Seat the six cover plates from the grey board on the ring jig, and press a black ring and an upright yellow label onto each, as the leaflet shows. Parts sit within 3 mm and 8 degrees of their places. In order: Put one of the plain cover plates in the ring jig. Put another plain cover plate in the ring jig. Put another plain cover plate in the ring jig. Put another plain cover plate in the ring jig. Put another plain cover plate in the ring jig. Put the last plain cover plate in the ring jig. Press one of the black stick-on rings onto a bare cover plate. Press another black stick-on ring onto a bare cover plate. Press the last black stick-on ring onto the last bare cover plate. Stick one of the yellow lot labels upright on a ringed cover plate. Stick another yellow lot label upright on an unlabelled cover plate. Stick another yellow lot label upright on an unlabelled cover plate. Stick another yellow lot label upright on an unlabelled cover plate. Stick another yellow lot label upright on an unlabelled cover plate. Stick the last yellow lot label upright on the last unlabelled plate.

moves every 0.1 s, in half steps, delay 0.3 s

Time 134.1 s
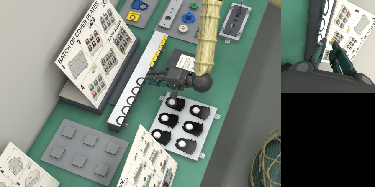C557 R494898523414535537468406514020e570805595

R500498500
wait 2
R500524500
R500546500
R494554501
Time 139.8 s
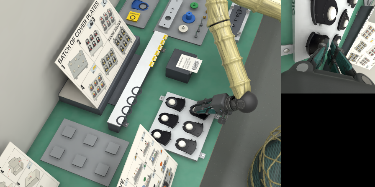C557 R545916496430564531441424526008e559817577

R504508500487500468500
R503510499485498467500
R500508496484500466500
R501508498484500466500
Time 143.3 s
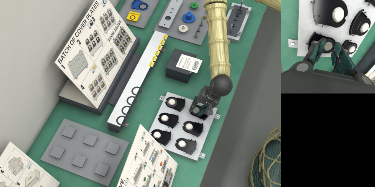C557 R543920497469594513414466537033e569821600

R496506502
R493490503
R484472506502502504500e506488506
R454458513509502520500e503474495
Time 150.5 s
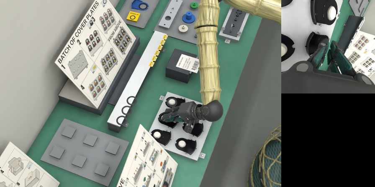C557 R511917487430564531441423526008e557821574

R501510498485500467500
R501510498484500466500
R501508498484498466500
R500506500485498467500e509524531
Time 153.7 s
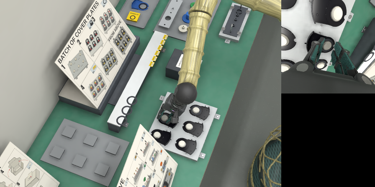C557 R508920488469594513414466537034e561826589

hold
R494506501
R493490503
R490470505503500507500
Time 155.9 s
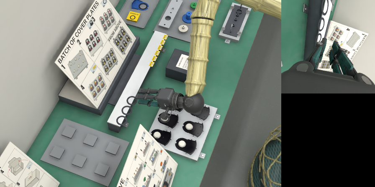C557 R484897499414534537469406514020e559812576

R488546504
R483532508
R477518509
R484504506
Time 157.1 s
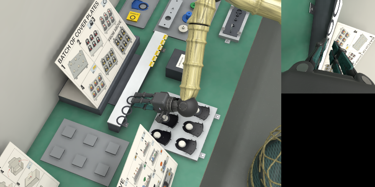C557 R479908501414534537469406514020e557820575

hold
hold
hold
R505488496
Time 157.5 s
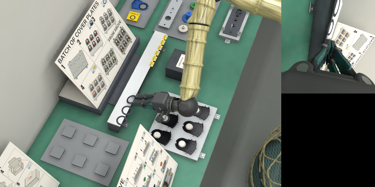C557 R479908502414534537469406514000e557820575

R514480492501500498500
R540486482499502494500
R568498472496502488500
R587504460494500484500
R600506454494500484500e497502493
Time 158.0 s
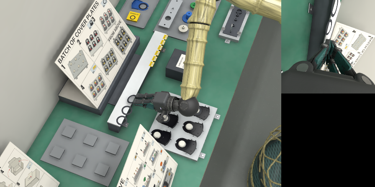C557 R480906501414535537468406514000e558818575

R605512453494500484500
R605518453492500483500
R604522452493500481500
R604524452495500482500
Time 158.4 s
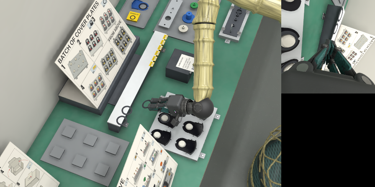C557 R498906493418545536459410518000e558817574

R597524455494502484500e485526472
R587524460494502484500e486530470
R563520471496500488500e490524479
R541512481497500493500
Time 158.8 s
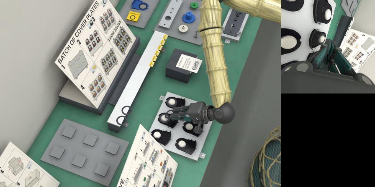C557 R521910483424556533448417522000e556819569

R524508489498500496500
R510504495
hold
R501500498
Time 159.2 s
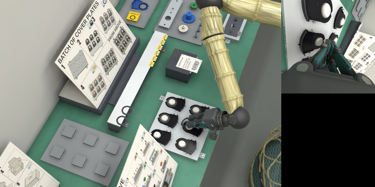C557 R535914477429563531442423525000e553824565

hold
hold
hold
R501508498
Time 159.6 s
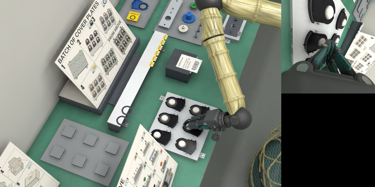C557 R536915476430564531441423526000e553825564

R502514497
hold
R500502500500500500510
R500500500500500500503
hold
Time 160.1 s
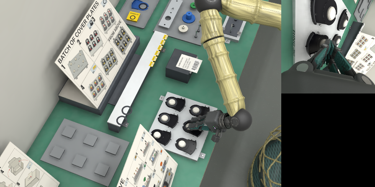C557 R537916475430564531441423526000e553826563

hold
hold
hold
hold
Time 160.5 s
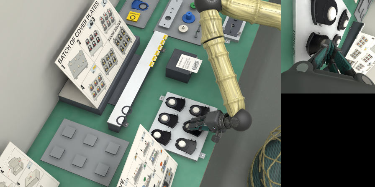C557 R537917475430564531441423526006e553826563

R503504499494500487500
R506508499488500474500
R504508500487500468500
R503510499485500467500
R502510497484500466500
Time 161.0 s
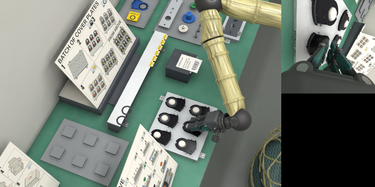C557 R537917475432567530438426527008e553826565

R501508498484500466500
R499506502485500467500
R498506499488500471500
R498504499492500483500
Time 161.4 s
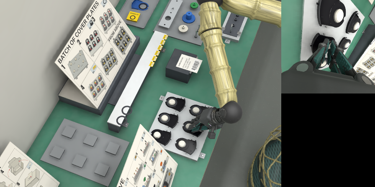C557 R538919475451584522423446534008e555829575

R503504499e502514511
hold
R507500497
R508500495
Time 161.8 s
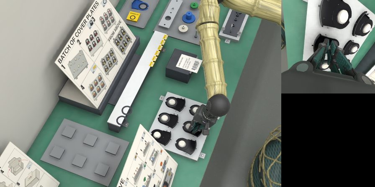C557 R537920475469594514414466538008e558832583

R507498497
R500494500
R493490503500500500513
R488490504
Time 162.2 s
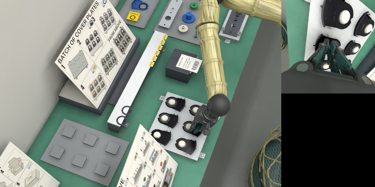C557 R539921475469594514414466538008e558834583

R488490504500500500526
R493494503
hold
R500500500
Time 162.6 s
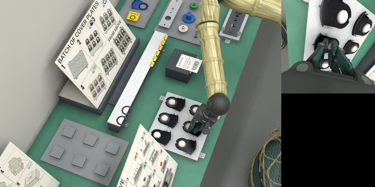C557 R537919475469594514414466538021e558833583

hold
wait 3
R488498504
R477498509
R482502510
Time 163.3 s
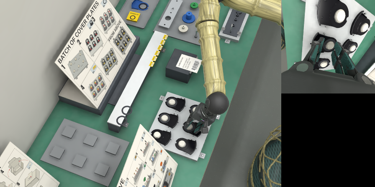C557 R536918476469594514414466538034e558832584

R493506503
R500512500
R502518497
R503516499
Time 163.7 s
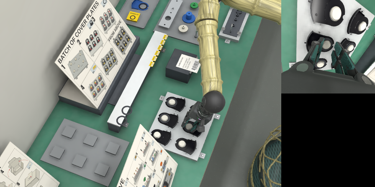C557 R533919477469594514414466538034e559832585

hold
hold
hold
hold
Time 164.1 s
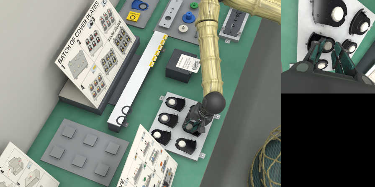C557 R534920477469594513414466538033e558833585

hold
R492490502
R483470504502500504500e503484499
R451456509509500520500e501470491
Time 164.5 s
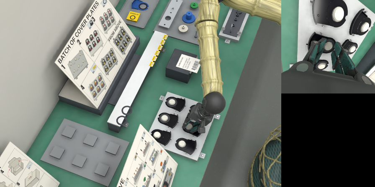C557 R534920477469594513414466538033e558833585

R417454516517500537500e496460476
R391458519522500547500e494456465
R383460520522500552490e492464460
R380458521523500553500e491470461
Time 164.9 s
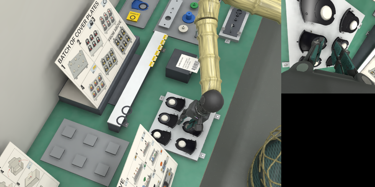C557 R526914479460590517418457536034e559830584

R382458522523500553489e491476459
R384460519522500552500e491482459
R394464518520500546500
R422472515515500536500
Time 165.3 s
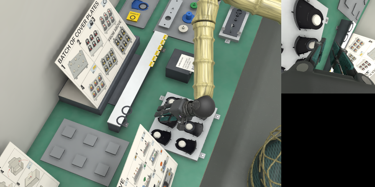C557 R501905483431566531439425526021e557822577

R451482509510500525500
R475488503506498513500
R487494501503498507500
hold
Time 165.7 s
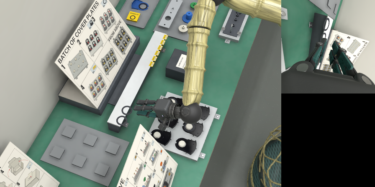C557 R481899487416539538464408516020e555819569

hold
hold
hold
hold
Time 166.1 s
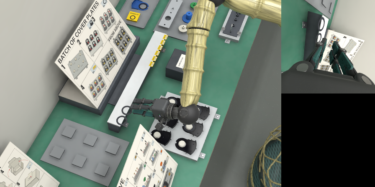C557 R478898487414534538469406514020e555819567

R500524500
R500546500
R494554501
R489548502
R482532505
R479518508
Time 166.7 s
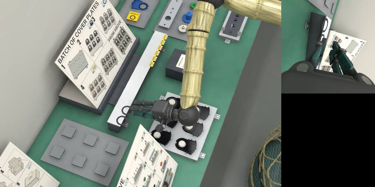C557 R478902488414534538469406513020e554821566

R483504508
R495494504
R500486500
R501486498
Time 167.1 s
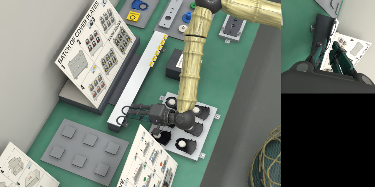C557 R474910489414534538469406514020e553826565

hold
hold
R500500500500500500480
hold
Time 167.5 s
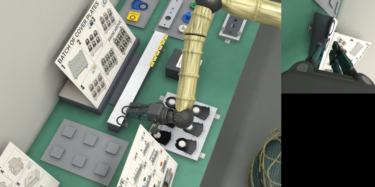C557 R473908489414534538469406514020e553825566

hold
hold
hold
hold
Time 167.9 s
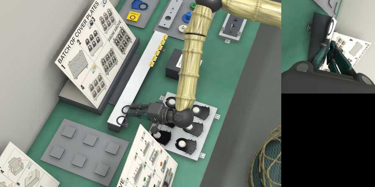C557 R474908489414534538469406514000e553825566

R505490496
R511480490498500496500
R532484475496496488500e504492509
R555496459493492481500
R573514444492492476500
R580528437491492473500
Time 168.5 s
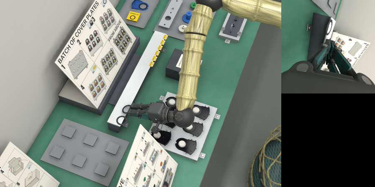C557 R475906488414535537468406514000e554823566

R578534436491490473500
R570532445492490476500
R553526460493494481500
R533518474496496488500
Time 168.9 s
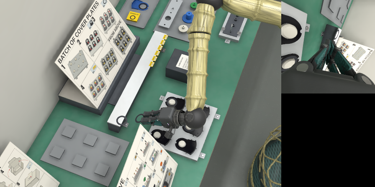C557 R489908477419551530452414517000e554823566

R516508486497498493500
R509502494
R504500498
hold
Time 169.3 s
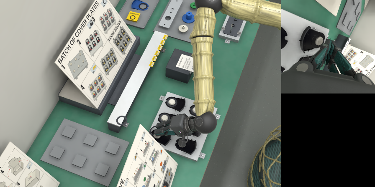C557 R501914468426563523439423518000e553825563

hold
hold
R500500500
hold
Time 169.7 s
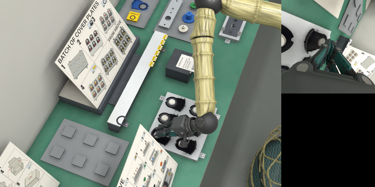C557 R502914467427564522438423519000e553826563

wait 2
R500510500
R500518500
R500514500500498500500
R502504501500498500510
R502500501500500500503
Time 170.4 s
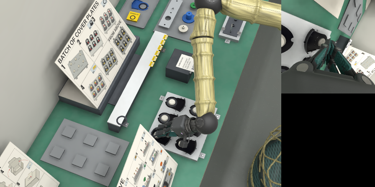C557 R502915467427564522439423519000e552826563

hold
hold
hold
hold
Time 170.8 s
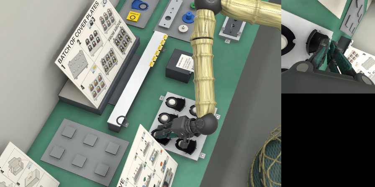C557 R502917468426564522439423518009e552827563

hold
hold
R503504499497500486500
R506508499493500474500e505512527
